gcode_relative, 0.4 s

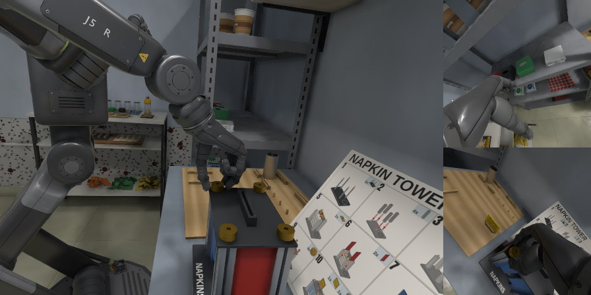R 247 -480 189, 0 -1 -100, 100 4 0, 30, tips 15 24 124, 23 69 125, 6 69 125, -10 40 66, -21 39 60. L 339 426 400, 0 0 -100, -100 0 0, 96, tips 15 12 123, 21 -106 124, 4 -106 125, -13 -107 122, -28 -104 102. Base. Camera 39 -859 399, 46 83 -30, 88 -46 9

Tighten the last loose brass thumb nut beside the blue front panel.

T1 G91 G1 X-0.3 Y-0.7 Z-0.3 A0.2 B0.1 C28.4 S27.9
T1 M100 (thumb) -0.2 3.7 0.7
T1 M100 (index) 0.0 -1.3 0.0
T1 M100 (middle) 0.0 -1.3 0.0
T2 G91 G1 X-0.5 Y-0.8 Z0.4
